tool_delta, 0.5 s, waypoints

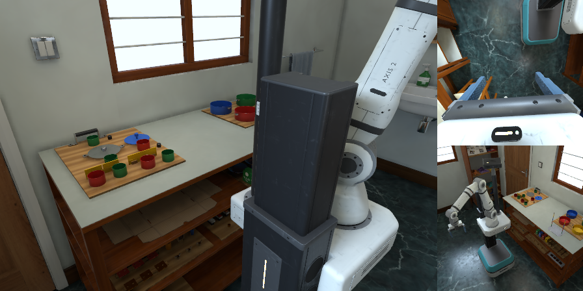R 700 250 378, 0 100 0, -60 0 80, 110. Base. Camera 541, 0 43 90, 100 1 0

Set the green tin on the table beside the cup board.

R497503499500500500500 B554512691
